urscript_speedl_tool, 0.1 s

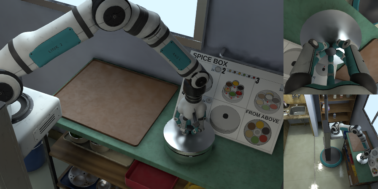R 183 997 969, 0 100 0, -61 0 79, 27, tips 0 -20 145, 20 -6 145, 13 18 145, -13 18 145, -20 -6 145. Base. Camera 1101, 0 65 76, 100 0 0

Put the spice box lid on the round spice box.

speedl(in_tool([0.000, -0.001, 0.031, 0.00, 0.00, 0.00]), a=5)
rq_move(236)
set_thumb([0.000, 0.000, 0.000])
set_index([0.000, 0.000, 0.000])
set_middle([0.000, 0.000, 0.000])
set_ring([0.000, 0.000, 0.000])
set_little([0.000, 0.000, 0.000])
set_base([0.000, 0.000, 0.00])
